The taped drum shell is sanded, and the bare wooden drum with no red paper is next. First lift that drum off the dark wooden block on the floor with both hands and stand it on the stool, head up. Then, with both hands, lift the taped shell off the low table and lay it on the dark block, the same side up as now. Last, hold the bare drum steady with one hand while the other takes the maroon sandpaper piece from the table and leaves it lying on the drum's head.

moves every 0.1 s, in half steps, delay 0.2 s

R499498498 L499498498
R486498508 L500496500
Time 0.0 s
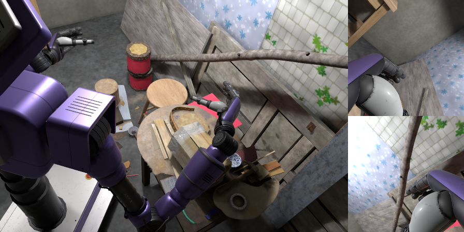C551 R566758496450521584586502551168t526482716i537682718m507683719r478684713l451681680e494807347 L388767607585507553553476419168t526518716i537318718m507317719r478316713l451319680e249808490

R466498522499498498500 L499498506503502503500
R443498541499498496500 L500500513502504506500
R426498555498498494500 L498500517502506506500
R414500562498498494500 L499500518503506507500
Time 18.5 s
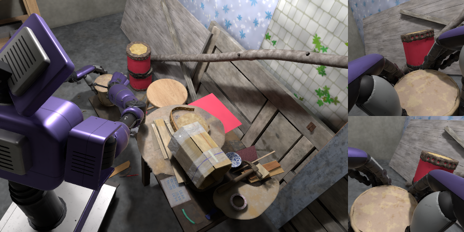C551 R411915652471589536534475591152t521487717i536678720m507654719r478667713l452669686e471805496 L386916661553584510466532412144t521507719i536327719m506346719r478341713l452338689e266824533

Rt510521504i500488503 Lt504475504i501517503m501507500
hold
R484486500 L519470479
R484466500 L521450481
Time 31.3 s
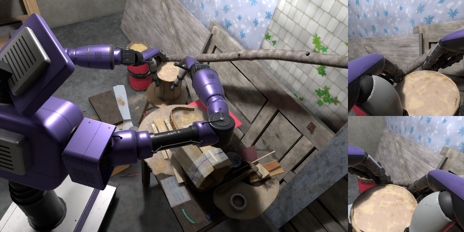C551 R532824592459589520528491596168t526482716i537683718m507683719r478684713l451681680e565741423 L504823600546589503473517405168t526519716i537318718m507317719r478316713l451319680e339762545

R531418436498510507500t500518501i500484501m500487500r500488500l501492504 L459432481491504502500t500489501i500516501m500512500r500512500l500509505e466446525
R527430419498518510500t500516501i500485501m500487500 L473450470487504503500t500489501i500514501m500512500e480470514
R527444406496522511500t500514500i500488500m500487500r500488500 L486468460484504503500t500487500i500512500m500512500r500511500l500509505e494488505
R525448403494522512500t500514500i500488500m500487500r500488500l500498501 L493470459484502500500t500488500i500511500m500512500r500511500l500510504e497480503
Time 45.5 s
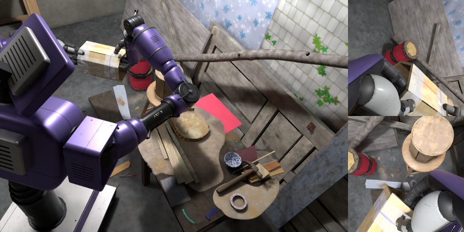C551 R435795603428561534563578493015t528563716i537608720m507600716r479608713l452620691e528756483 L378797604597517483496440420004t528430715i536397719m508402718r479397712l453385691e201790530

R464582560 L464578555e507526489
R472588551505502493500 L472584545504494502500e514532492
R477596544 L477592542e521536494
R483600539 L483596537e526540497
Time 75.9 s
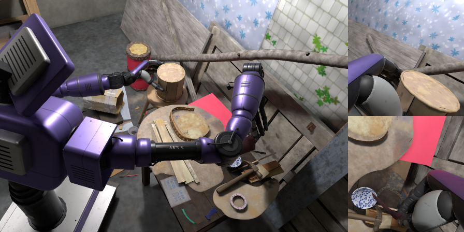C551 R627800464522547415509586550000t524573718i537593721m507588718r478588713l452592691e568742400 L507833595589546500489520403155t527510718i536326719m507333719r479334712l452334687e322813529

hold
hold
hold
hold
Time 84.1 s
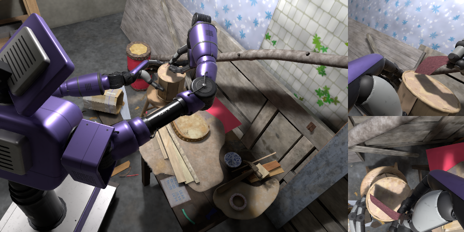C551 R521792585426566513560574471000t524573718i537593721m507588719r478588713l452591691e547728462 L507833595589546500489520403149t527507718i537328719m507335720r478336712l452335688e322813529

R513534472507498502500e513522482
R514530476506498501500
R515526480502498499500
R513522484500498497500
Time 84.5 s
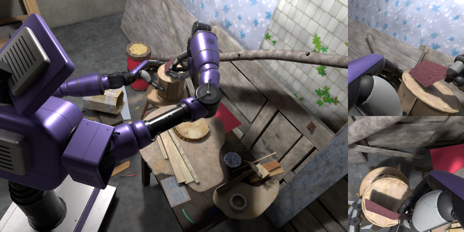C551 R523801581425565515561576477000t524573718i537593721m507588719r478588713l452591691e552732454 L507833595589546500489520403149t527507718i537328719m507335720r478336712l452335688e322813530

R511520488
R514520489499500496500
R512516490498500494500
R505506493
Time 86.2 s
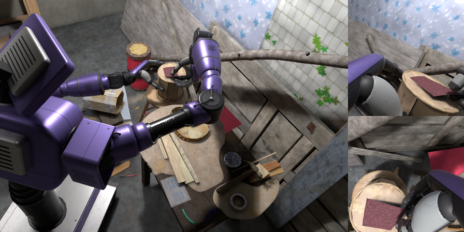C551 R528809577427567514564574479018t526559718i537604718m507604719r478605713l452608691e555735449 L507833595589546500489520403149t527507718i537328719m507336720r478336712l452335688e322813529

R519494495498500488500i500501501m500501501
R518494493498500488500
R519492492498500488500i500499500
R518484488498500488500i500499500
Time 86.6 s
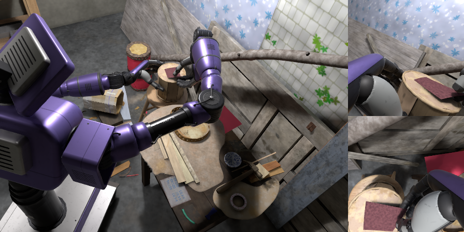C551 R532809576432572513569569478019t526560718i537605719m507604719r478605713l452608691e554734449 L507833595589546500489520403149t527507718i537328719m507336720r478336712l452335688e322813529

R514466479498496488500e491480515
R508448468497492487500
R506432459499490486500
R499426454499490486500
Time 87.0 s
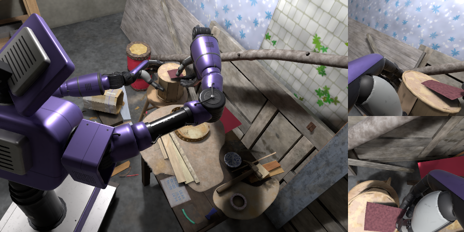C551 R536805572438578511575563479018t526560718i537604719m507605720r478605713l452608691e555730448 L507833595589546500489520403149t527507718i537328719m507336720r478336712l452335688e322813529

R498426453497490487500
R498428456494488489500
R500438462494488492500e490472513
R499454470495492494500
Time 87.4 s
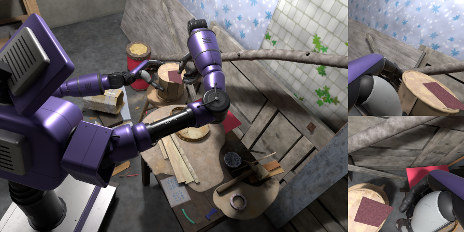C551 R537788561448585507584552485018t526560718i537604719m507604720r478605713l452608691e558722439 L507833595589546500489520403149t527507718i537328719m507336720r478336712l452335688e322813529

R497474484
hold
hold
hold
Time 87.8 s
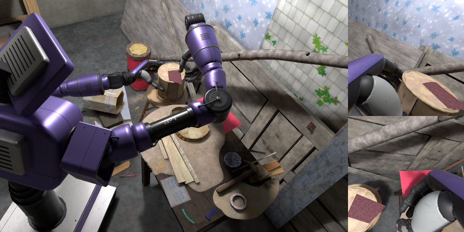C551 R537782557451587504586549487018t526560718i537604719m507604720r478605713l452608691e558718437 L507833595589546500490520403149t526507718i537328719m507336720r478336712l452335688e322813529

hold
R489510514500498500500
R478526533500496497500
R469538551501496494500
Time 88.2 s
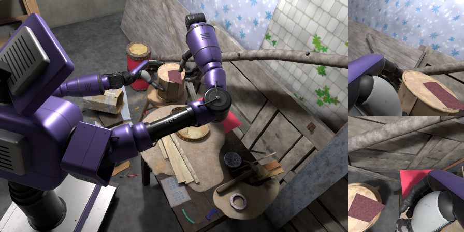C551 R537782558450587503586549487018t526560718i537604719m507604720r478605713l452608691e558718438 L507832595589546500490520403149t526507718i537328719m508336720r478336712l452335688e322813529

R466542556501496492500
R462542559502496490500
R461544560504498492500e461514573
R462546559504498492500e458514572
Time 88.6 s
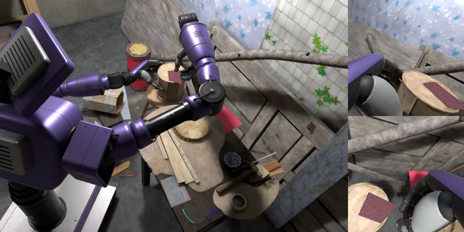C551 R531790569453588500588546490018t526560718i537604719m507604720r478605713l452608691e553720448 L507832595589546500490520403149t527507718i537328719m508336720r478336712l452335688e322813529

R467546555504498492500
R476544543505498493500
R483544527
R492538512506500498500
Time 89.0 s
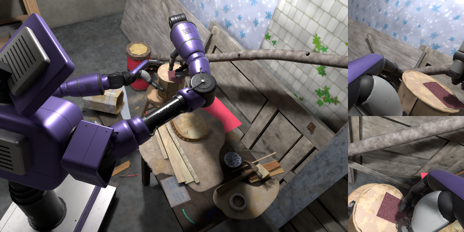C551 R523802582458591498591542493018t526560718i537604719m507604720r478605713l452608691e545722464 L507833595589546500489520403149t527507718i537328719m508336720r478336712l452335688e322813529

R497524503
R500516497
R500514497
R499508498
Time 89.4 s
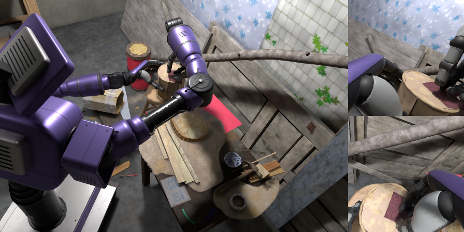C551 R522809584459591500591541494018t526560718i537604719m507604720r478605713l452608691e544726464 L507832595589546500489520403149t527507718i537328719m508336720r478336712l452335688e322813529

R499500498
hold
hold
R495500504
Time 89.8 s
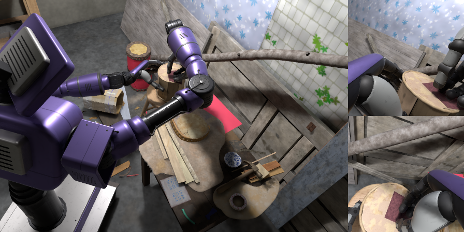C551 R522810585459591501591541494018t526560718i537604719m507604720r478605713l452608691e545726464 L507833595589546500490520403149t527507718i537328719m508336720r478336712l452335688e322813529

R492502512
R488502517
R488500517e470504539
R487500516
R487500516
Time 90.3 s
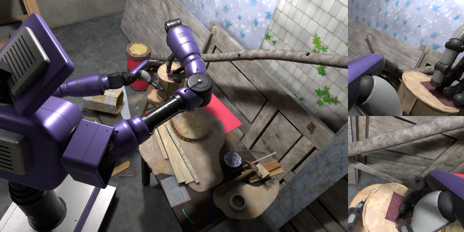C551 R521810587459591500591541494017t526560718i537603719m507604720r478605713l452608691e543727467 L507833595589546500490520403149t527507718i537328719m508336720r478336712l452335688e322813529

R490500516i500502501
R488500517502500499500i500503501
R487500516 Li500507502m499502500
R489500514i501504501
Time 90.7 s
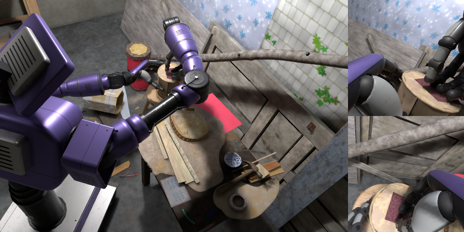C551 R519810591459591500591541493017t526560718i536602719m507604720r478605713l452608691e539726472 L507833595589546500490520403149t527507718i537328719m507336720r478336712l452335688e322813529

R492500509
hold
hold
hold
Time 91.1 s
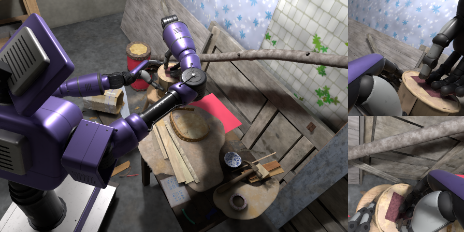C551 R517810594459591500591540493017t526560718i537603719m507604720r478605713l452608691e537726474 L507833596589546500490520403149t526507718i536328720m506336720r478336712l452335688e322813529

R500490497i500504502
R500478497
R501458494i500502501
R500442490i500498499e484482515 Lt500492501i500505501
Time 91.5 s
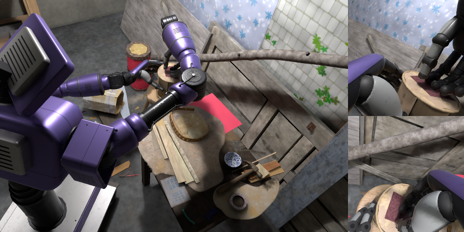C551 R517809594460591501591540494018t526560718i537605720m507604720r478605713l452608691e537726474 L507833595589546500490520403149t526507718i537328720m506336720r478336712l452335688e322813529

R503432475i500497498 Lt500497500i500502500m500501500l500499500
R506432459t500496500i500501499m500503500r500504500l500504500 Lt500501500i500499500m500499500r500499500
R509436447t500488500i500511500m500512500r500512500l500512500 Lt500502500i500498500m500497500r500497500l500498499
R509440441t500480500i500519500m500520500r501513499l500519500 L499496498t500502501i500499501m500496500r500496500l500497499
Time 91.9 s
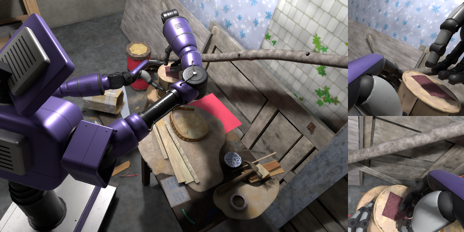C551 R517798592460592501591540494018t526560718i537605720m507604720r478605713l452608691e538720471 L507833595589546500490520403149t527507718i537328720m506336720r478336712l452335688e322814529

R509442438t500475500i499520500m500521500r501521500l500523500e512484477 L492492499t500502500i500501501m500495500r500495500l500496498e501492504
R509440438t500474500i500523500m500518500r500527500l501521499e511482478 L483486498t500507498i500493499m500484500r500483500l499487494e488486517
R507438438t500478500i500522500m500519500r500523501l501518500e508486481 L473478499t500507498i500491498l499487493e475478530
R508442440m500516500r500515500l501510500e506488485 L463476499i500493498r501490500e464468542
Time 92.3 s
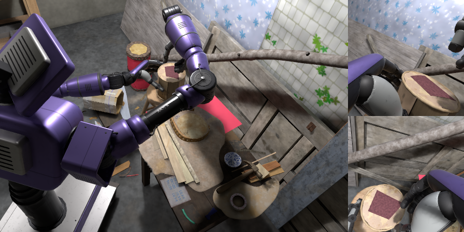C551 R519785580461592503592539494056t526540718i537623719m507624720r479621712l452628692e545715460 L507832596589546501490521403156t527511718i537326720m506332720r478332712l452332686e321813530

R509450447t500494500r500506500l500507500e502488490 L453468499m501497499r501497500e451462550
R506458457l499504500e497484497 L445462498r500499500l500501501e442466546
R503478475e490488510 L439460498e439472542
L439458498l500500501e439476536
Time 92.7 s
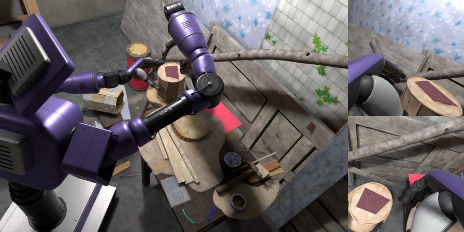C551 R521772566460592503592540494099t526519718i537644719m507645720r478645713l453647691e551710448 L497825596589545503493522403168t526518716i537318718m507317720r478316713l451319680e308808539

R500500500 L439460498e440474533
L442460498e440474531
L449462497l499496498
L460470499
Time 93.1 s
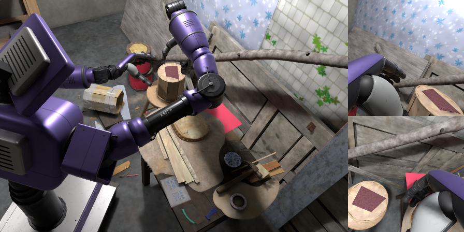C551 R521771565459591501591541494100t526518718i537644719m507645720r478645713l452649691e551708448 L483816595589545503493521403168t526518716i537318718m507317719r478316713l452324682e294805545

L479484499
hold
hold
hold
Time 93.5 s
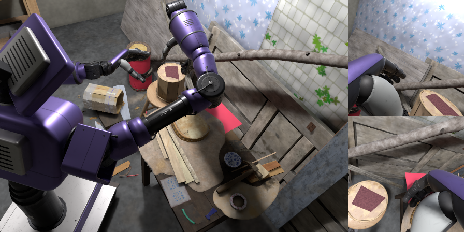C551 R521770565459591500591541494100t526518718i537644719m507645720r478645713l452649691e551708448 L476811595589546502491521403168t526518716i537318718m507317719r478316713l451319680e289803547

hold
hold
L499498498
hold
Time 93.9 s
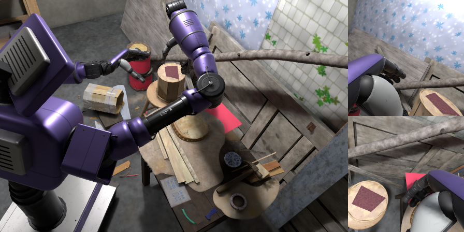C551 R521770565459591501591541494100t526518718i537644719m507645720r478645713l452649691e551708448 L476811595589546501490521403168t526518716i537318718m507317719r478316713l451319680e288803548

hold
hold
hold
hold
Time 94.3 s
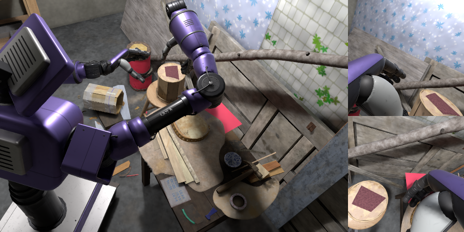C551 R521770565459591501591541494100t526518718i537644719m507645720r478645713l452649691e551708448 L476811595589546501490521403168t526518716i537318718m507317719r478316713l451319680e288803548

hold
hold
hold
hold
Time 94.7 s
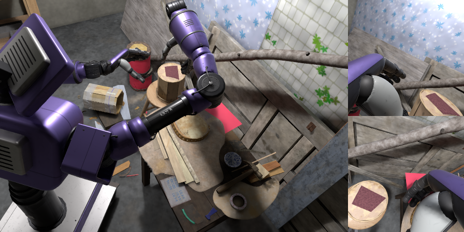C551 R521770565459591501591541494100t526518718i537644719m507645720r478645713l452649691e551708448 L476811595589546501490521403168t526518716i537318718m507317719r478316713l451319680e288803548

done
